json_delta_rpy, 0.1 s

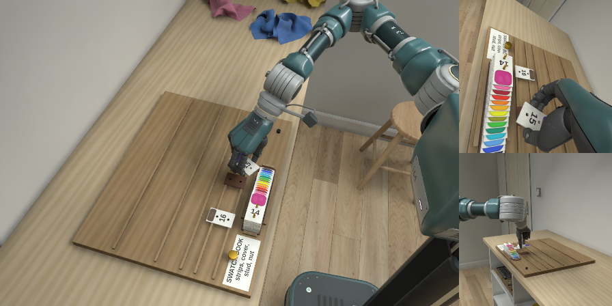R 446 -98 86, 0 -1 -100, 59 81 -1, 35, tips 15 21 124, 24 71 125, 7 72 125, -10 42 57, -22 41 52. Base. Camera 442 506 815, 6 -65 -75, -98 -17 7

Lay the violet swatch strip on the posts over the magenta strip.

{"arm": {"position": {"x": -3.6, "y": 12.1, "z": 3.6}, "rotation": {"roll": 0.2, "pitch": -0.1, "yaw": -6.2}, "grip": 0.21, "ring": {"ring_x": -0.4, "ring_y": 0.7, "ring_z": -0.9}}}
